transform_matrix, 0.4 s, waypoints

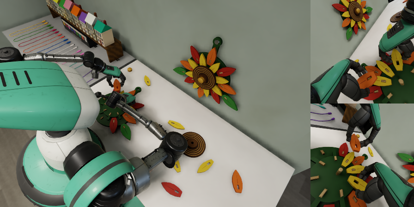R 380 147 54, 0 1 -100, 90 44 0, 31, tips 15 21 124, 24 66 125, 7 68 125, -10 42 56, -22 41 51. L 426 277 108, 0 -1 -100, -87 50 -1, 38, tips 14 -16 124, 24 -69 125, 6 -70 125, -10 -42 56, -22 -42 51. Base. Camera 85 -392 855, 43 44 -79, 71 -70 0
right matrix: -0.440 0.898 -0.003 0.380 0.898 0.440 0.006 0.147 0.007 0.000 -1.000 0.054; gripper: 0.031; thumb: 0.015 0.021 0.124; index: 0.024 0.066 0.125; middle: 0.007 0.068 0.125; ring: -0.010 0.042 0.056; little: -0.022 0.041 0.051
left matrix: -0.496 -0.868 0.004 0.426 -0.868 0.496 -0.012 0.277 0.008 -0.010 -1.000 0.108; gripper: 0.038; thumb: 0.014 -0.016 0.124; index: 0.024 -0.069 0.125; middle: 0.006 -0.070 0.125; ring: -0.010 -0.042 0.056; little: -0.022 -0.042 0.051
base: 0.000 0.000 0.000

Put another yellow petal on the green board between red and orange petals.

right matrix: -0.450 0.893 -0.002 0.380 0.893 0.450 0.012 0.149 0.012 0.004 -1.000 0.052; gripper: 0.016; thumb: 0.015 0.034 0.122; index: 0.023 0.062 0.124; middle: 0.006 0.061 0.123; ring: -0.011 0.042 0.056; little: -0.021 0.041 0.051
left matrix: -0.484 -0.875 0.007 0.426 -0.875 0.484 -0.011 0.278 0.007 -0.011 -1.000 0.108; gripper: 0.023; thumb: 0.015 -0.029 0.123; index: 0.023 -0.063 0.124; middle: 0.006 -0.064 0.123; ring: -0.010 -0.041 0.057
